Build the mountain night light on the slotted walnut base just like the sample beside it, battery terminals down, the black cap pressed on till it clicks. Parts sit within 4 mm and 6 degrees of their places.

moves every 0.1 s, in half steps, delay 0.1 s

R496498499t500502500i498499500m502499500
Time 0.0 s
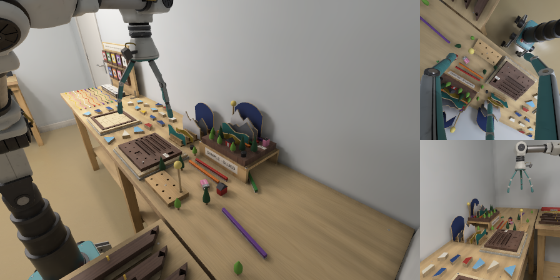C529 R456560414500600500428500569175t500404700i583548700m417548700e427494330

Rt500506500i494497501m506497501
Rt500524505i478487506m522487506
Rt500526506i477487506m523487506
Rt500526505i477487505m523487505
Rt500527502i477487502m523487502
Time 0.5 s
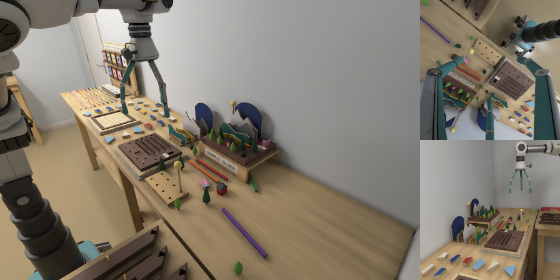C529 R456561414500600500428500569136t500426704i564537705m436537705e427494330

Rt500527501i477487501m523487501
Rt500523499i480488499m520488499
Rt500516498i486491498m514491498
Rt500511497i490494497m510494497
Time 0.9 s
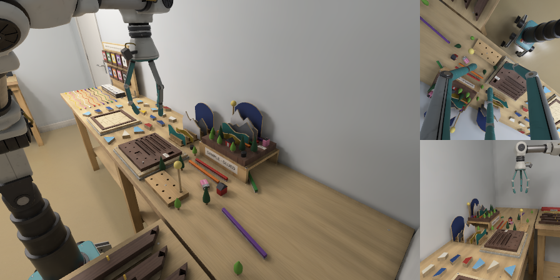C529 R456561414500600500428500569071t500459706i537521707m463521707e427494330

Rt500510497i492495497m508495497
Rt500509496i492496496m508496496
Rt500507496i493496496m507496496
Ri495497497m505497497
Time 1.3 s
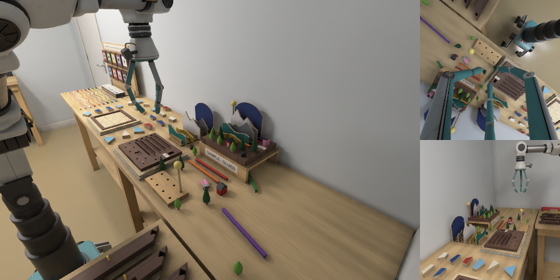C529 R456561414500600500428500569042t500474702i524514702m476514702e427494330

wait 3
R496496501
R494494502
hold
R494496500
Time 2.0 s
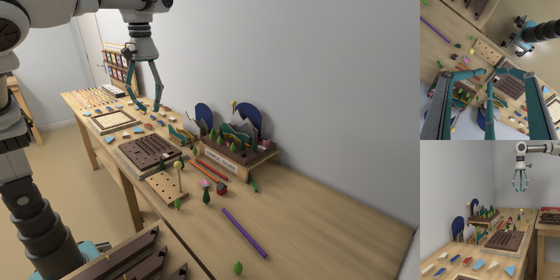C529 R455560414500600500428500569032t500478699i519511699m481511699e427494330

hold
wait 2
R496496501
R496486499e487480500
R496468499e471448503
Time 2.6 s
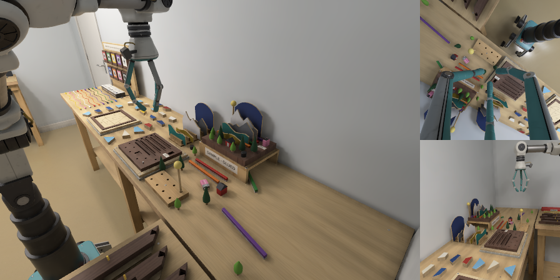C529 R455560414500600500428500569032t500478699i519511699m481511699e426494330

R495448497e458420505
R494434500501500497500e457410509
R496434499e461412510
R498438501e468418512
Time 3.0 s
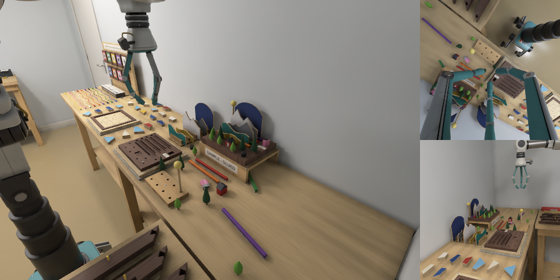C529 R455553414500600500428500569032t500478699i519511699m481511699e420483332

R499448503500500500500e474422512
R499462503e481430512
Re487452511
hold
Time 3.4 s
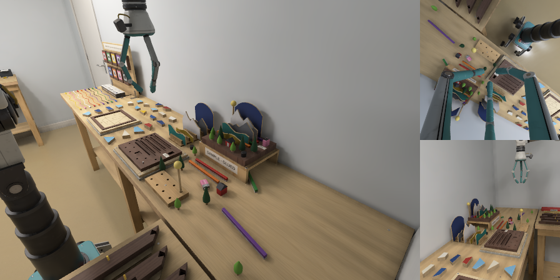C529 R455544414500600500427500569032t500478699i519511699m481511699e414468334

hold
R497496499500500500500
hold
hold
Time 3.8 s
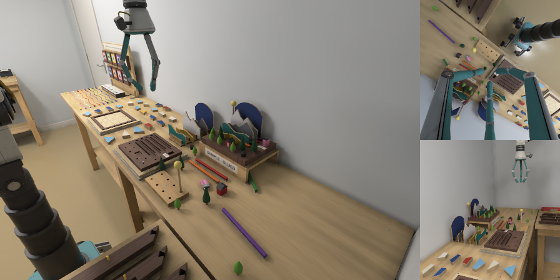C529 R455544415500600500427500569032t500478699i519511699m481511699e413465335

hold
B505503498
B516510493
B530518487
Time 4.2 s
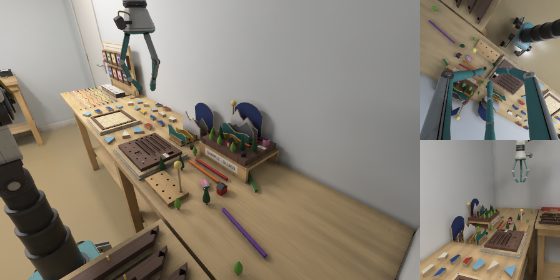C529 R455543414500600500428500569032t500478699i519511699m481511699e413465336

B542525482
B549528479
B549529479
B544525481
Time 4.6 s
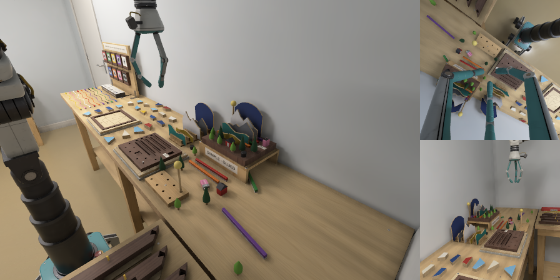C529 R460543426500600500431500572032t500478699i519511699m481511699e414464350

B534519485
B521510491
hold
hold
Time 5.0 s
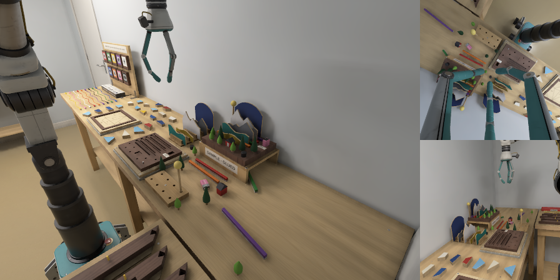C529 R465543438500600499434500575032t500478699i519511699m481511699e416465361

hold
hold
hold
hold
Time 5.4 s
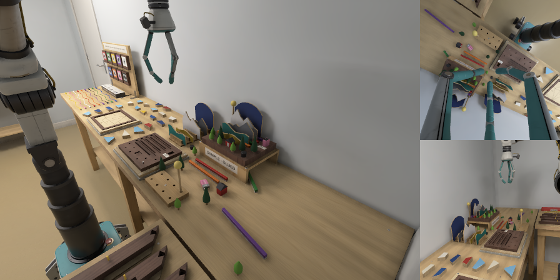C529 R466544435500600501434499575032t500478699i519511699m481511699e417466360

hold
hold
hold
hold
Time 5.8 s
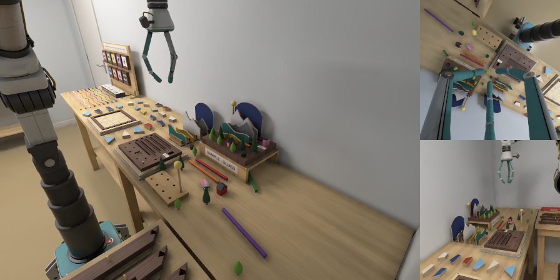C529 R465543437500600500434500575032t500478699i519511699m481511699e416465362

hold
hold
R499496496
R501496489502498499500
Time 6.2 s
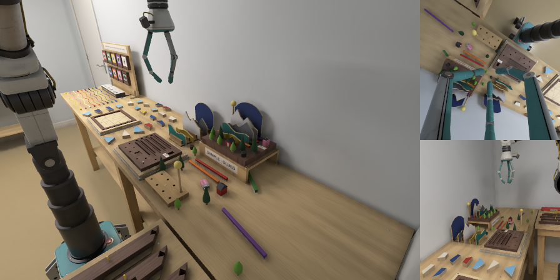C529 R465543436500600500434500575032t500478699i519511699m481511699e416465361

R505494482504496499500
R506494473506494498500
R508492466508494498500e493520458
R510494459508492498500e491524452
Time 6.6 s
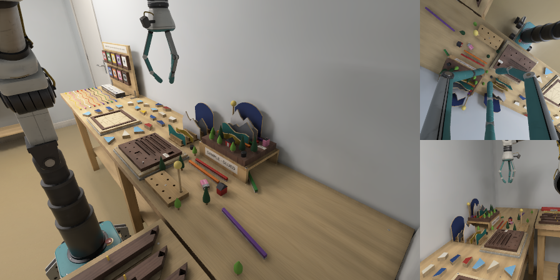C529 R467543433500600502432498574032t500478699i519511699m481511699e416467358

R513494454510490497500e490528449
R514498450510488497500
R515500447511486496500
R514504445513482496500e495552430
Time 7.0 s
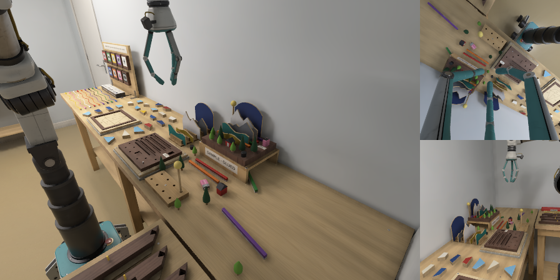C529 R470542426501600508428495569032t500478699i519511699m481511699e414471350

R516510443513480496500e494558428
R514516443513478496500e497566430
R512522446515474495500e499576429
R512528452515472493500e503584430
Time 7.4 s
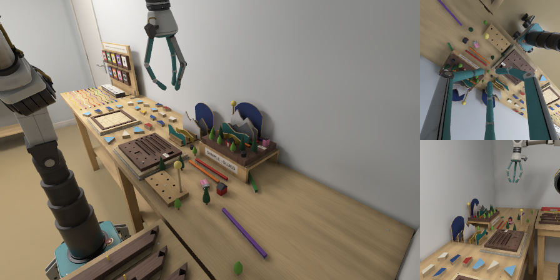C529 R473544417502599517420491560032t500478699i519511699m481511699e413480338

R511534457517468493500e506590433
R510540465517464493500e512596439
R509546476517460493500e519602448
R508550491516456491500e526608456
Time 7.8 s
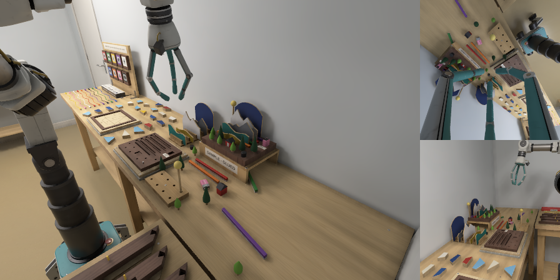C529 R475551410501596528410489542032t500478699i519511699m481511699e414494327

R508554504517452488500e533610466
R506554519517448486500e539610477
R504552532516444484500e544608488
R502550547515442481500e553606502
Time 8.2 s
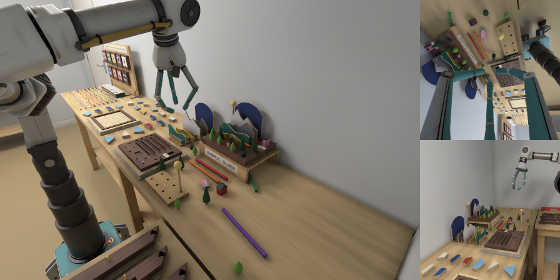C529 R477560411498593538401492514032t500478699i519511699m481511699e419512321

R503544562514438479500e559598513
R499540576513434475500e565588528
R496532587511432474500e568576537
R491526593508432472500e569562545
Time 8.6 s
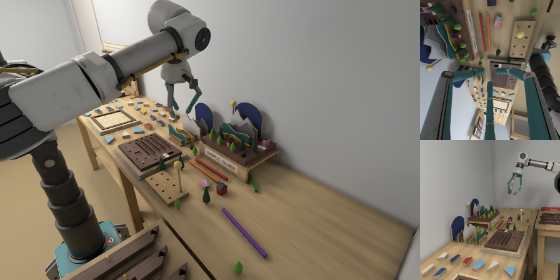C529 R477568422494590544403505477032t500478699i519511699m481511699e429529322

R486520588507438477500e566546549
R477516579503446484500
R469512568501454491500
R465510561498458494500
